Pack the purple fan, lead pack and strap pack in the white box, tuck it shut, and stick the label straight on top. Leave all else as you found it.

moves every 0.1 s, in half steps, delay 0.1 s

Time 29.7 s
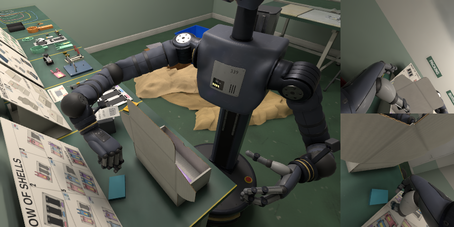C542 R449639346489595470593499462016t515525624i515569625m506543573r490540565l479539558e437611441 L548615324405491531531496595096t515512623i521394624m504394625r487393622l472396602e646664383

Rm500500501l500500501
R500500500500500500500
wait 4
R502480501500498500500t500493500i500506500
R503466504497494501500t500485500i500515500
R502478510493484501500t500481500i500518500
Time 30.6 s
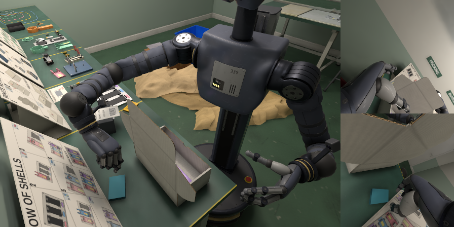C542 R449637346488595471592500462021t515522624i515572625m506543574r490540566l479539560e437610441 L548615324405491531531496595096t515512623i521394624m504394625r487393622l472396602e646664383

R500502518487472503500
R498524521481462502500t500493500
R498536526479454502500
R499538524479452502500
R500536522481458502500
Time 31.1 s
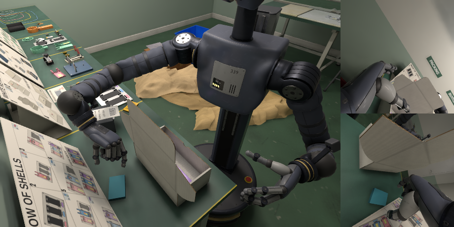C542 R449639350497590456600498490048t515503624i515590625m506543575r490540566l479539560e437614445 L548615324405491531531496595096t515512623i521394624m504394625r487393622l472396602e646664383

R499528515486470502500
R499516511490480502500
R500506504
R500502500500498500500
hold
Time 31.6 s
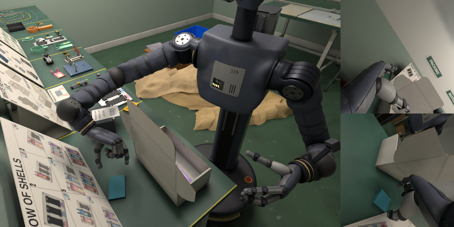C542 R449645353509584446599500516048t515503624i515590625m506543575r490540566l479539560e438619446 L548615324405491531531496595096t515512623i521394624m504394625r487393622l472396602e646664383

hold
R502528492500498500500
R503556486e507514486
R503560481502498501500
R502548483
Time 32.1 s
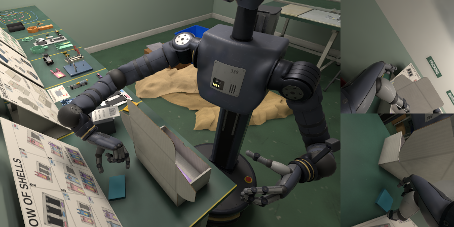C542 R450651352509584446599500517048t515503624i515590625m506543575r490540566l479539560e439620445 L548615324405491531531496595096t515512623i521394624m504394625r487393622l472396602e646663383

R503540486500500500500
R503534490
R501526494
R499520497
R500510500
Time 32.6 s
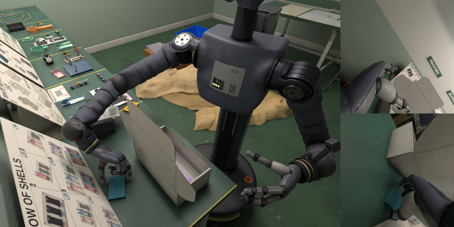C542 R450661348510584447598500517048t515503624i515590625m506543575r490540566l479539560e442624441 L548615324405491531531496595096t515512623i521394624m504394625r487393622l472396602e646663383

hold
hold
R500500500t500506500i500494500
Rt500514500i500486500
Ri500486500
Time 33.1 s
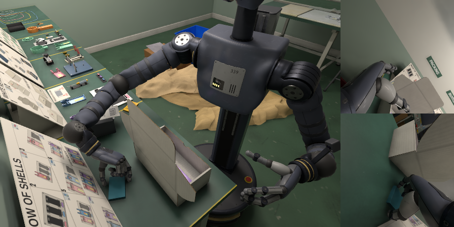C542 R450663348509584447598500517044t515506624i515587625m506543575r490540566l479539560e442625441 L548615324405491531531496595096t515512623i521394624m504394625r487393622l472396602e646663383

Rt500512500i500487500
Rt500501500i500498500
Rt501507499i501492499m500500498r500500498l500500498
Rt501514498i502485498m500500497r500500497
Rt502517498i502483498m500500497l501500497
Rt501518498i502482497m500500497r500500497l501501497
Rt501518498i502482497m500500497r500500497
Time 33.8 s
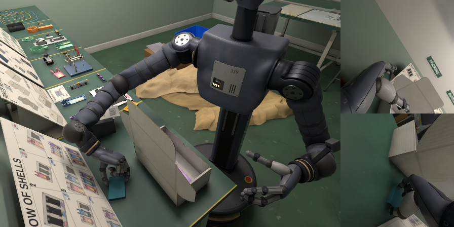C542 R450663348509584447598500517032t515513624i515578625m506543572r490540563l479539558e442625441 L548615324405491531531496595096t515512623i521394624m504394625r487393622l472396602e646663383

Rm500500497l501500498
Rm500500497r500500497l500500498
hold
R500498500m500500497r500501497l500500498
R500482500
R500462500i501482497m500500497r500501498l500501498
R499442502
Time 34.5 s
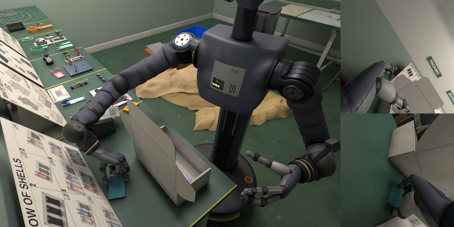C542 R450661348509584447598500517031t515514624i516578625m506543566r490541558l479540553e442624441 L548615324405491531531496595096t515512623i521394624m504394625r487393622l472396602e646663383

R495426502500502500500
R478418507498512499500m500501499r500501499l500501499e483464516
R459420515495526497500e479468536
R443422527493540496500e478472561
R440420539492552494500m500501499r499502499
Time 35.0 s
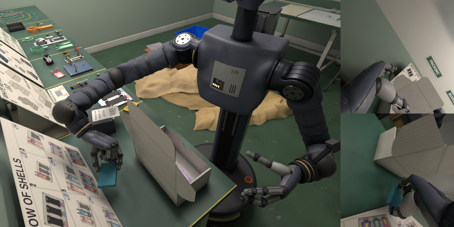C542 R445642350504583445600500507032t515514624i515578625m506544563r490542556l478541551e438617445 L548616324405491531531496595096t515512623i521394624m504394625r487393622l472396602e646664383

R454420546490560493500
R474424550488562492500
R490424551489562490500
R498424553489562490500
R505426552488562489500
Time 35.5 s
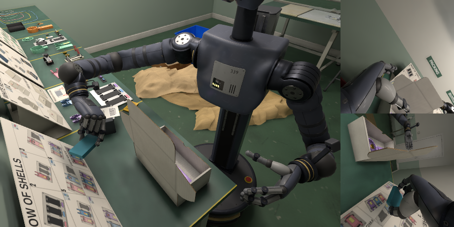C542 R434620362478579443588491454032t515514624i515578625m506545563r490543556l478541551e434610470 L548615324405491531531496595096t515512623i521394624m504394625r487393622l472396602e646664383

R509428552488562489500
R511426548492562489500
R511426544494562490500
R512426538498562490500
R510426532501564489500
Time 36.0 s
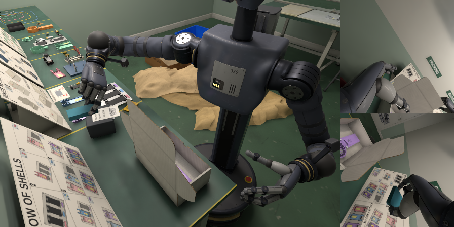C542 R435601375455577454552480417032t515514624i515578625m506545563r489543556l478541551e437600488 L548615324405491531531496595096t515512623i521394624m504394625r487393622l472396602e646664383

R511426523505564491500e479464426
R511426517511564492500e481448396
R514426507518562491500e489430373
R516428499521560490500e504404383
R515434497522556493500e520390409
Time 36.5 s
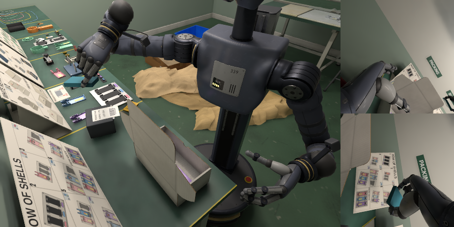C542 R437579384444583493488484402032t515514624i515578625m506545563r489543556l478541551e433588468 L548615324405491531531496595096t515512623i521394624m504394625r487393622l472396602e646664383

R513440497521548495500e531386439
R509458500516534495500e531408471
R504474502508522497500e522438491
R499490502504510500500e512470499
R500498500
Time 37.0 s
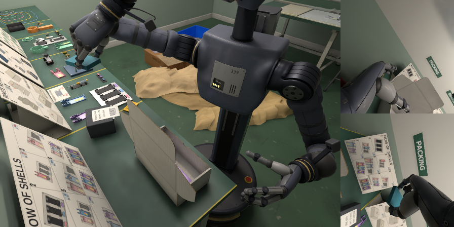C542 R441566385453584526451499413032t515514624i515578625m506545563r489543556l478541551e439563454 L548615324405491531531496595096t515512623i521394624m504394625r487393622l472396602e646663383

hold
hold
Rt500518497 B499500500
B493500497
B481500493
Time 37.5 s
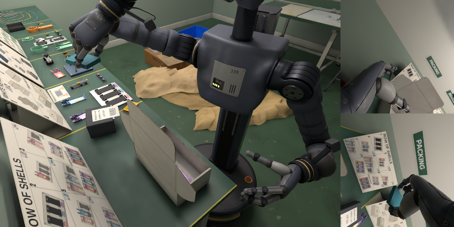C542 R441566385453584527450500413032t515514624i515578625m506545563r489543556l478541551e440561454 L548616324405491531531496595096t515512623i521394624m504394625r487393622l472396602e647663383

B467500488
B456501484
B447501480
B442501480
B440501479
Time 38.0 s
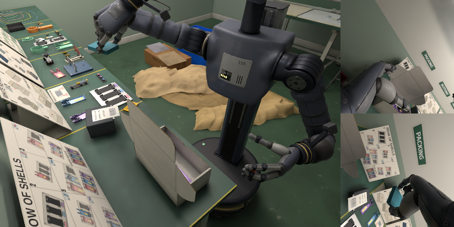C542 R450566407454584529446500416032t514514624i515578625m506545563r489543556l478541551e453561476 L554615340407491536536496593096t515512623i521394624m504394625r487393622l472396602e656663394

R502498501 L500500500 B441501478
B446501480
L500500500 B454501483
B465500488
B478500493
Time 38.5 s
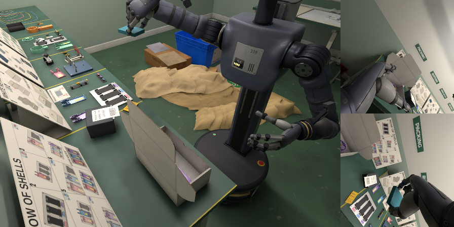C542 R469565442456584533439499421032t514514624i515578625m506545563r489543556l478541551e475561508 L567615367410491543544496590096t515512623i521394624m504394625r487393622l472396602e671663411

B491500496
hold
hold
hold
hold
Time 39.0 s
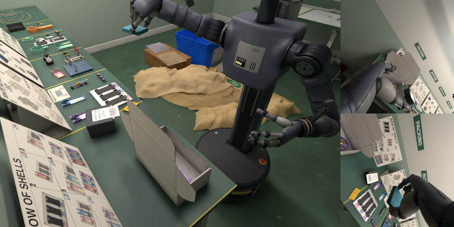C542 R470566445457584533439500421032t514514624i515578625m506545563r489543556l478541551e480561514 L568616369411491544544496590096t515512623i521394624m504394625r487393622l472396602e674663414

R510514482501482498500e501498509
R519534458501464496500e502494518
R526550437500456494500e500502506
R533560422500452494500e492520487
R538568414500452494500e488530468
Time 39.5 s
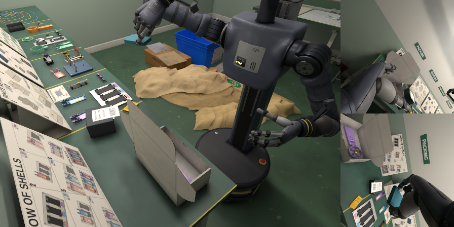C542 R475574435452585522461502408032t514514624i515578625m506545563r489543556l478541551e480561516 L568616370411491544544496590096t515512623i521394624m504394625r487393622l472396602e674663414

R537572409500456494500e486540455
R538572407500458494500e487546447
R538572407500460494500e490542448
R537572409498460493500
R537572409498462495500
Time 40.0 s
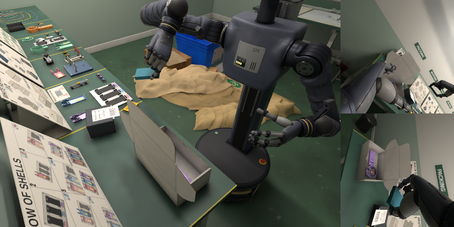C542 R485593409452588504500504400032t514514624i515578625m506545563r489543556l478541551e477571503 L568615370411491544544496590096t515512623i521394624m504394625r487393622l472396602e674663414

R538570407499462496500
R538572407499460496500
R538572407499460496500
R536572409500460494500
R536572409498458493500e520548435
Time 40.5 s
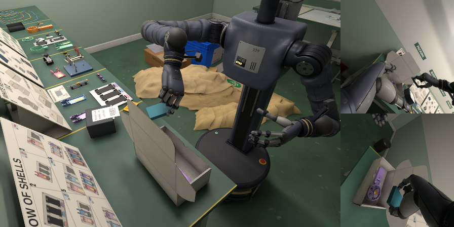C542 R496613383458590487537504407032t514514624i515578625m506545563r489543556l478541551e478583486 L568615370411491544544496590096t515512623i521394624m504394625r487393622l472396602e674663414

R536572409498456493500e527546433 Le500500500
R534570414498452493500
R529566421500450494500
R523550440499458496500e538534445
R516534461497470497500e528518461
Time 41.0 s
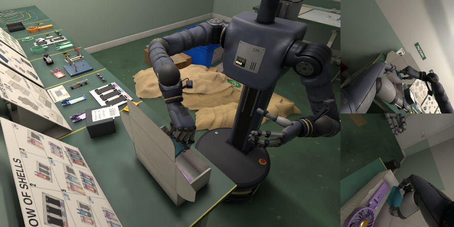C542 R505631360473592473572501431032t514514624i515578625m506545563r489543556l478541551e487596466 L568616369411491544544496590096t515512623i521394624m504394625r487393622l472396602e674664414

R506514481499484497500
hold
R500500500498500499500
R499500502497500501500
hold
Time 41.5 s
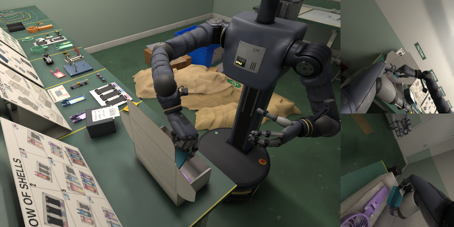C542 R506634356477592469579499439032t514514624i515578625m506545563r489543556l478541551e491598461 L568615370411491544544496590096t515512623i521394624m504394625r487393622l472396602e674663414

hold
R504526506
R507552511
R504564508
R501564503
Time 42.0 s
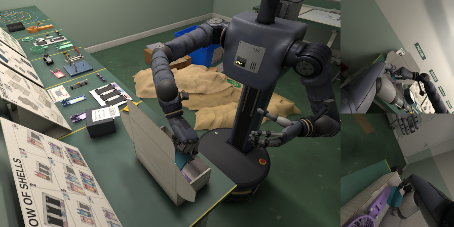C542 R507640357476592469579500439032t514514624i515578625m506545563r489543556l478541551e490602463 L568615370411491544544496590096t515512623i521394624m504394625r487393622l472396602e674664414

R502556501
R502542501502500501500
R500530500
R500522500t501514498i501486498
R499512502t500505500i500495500
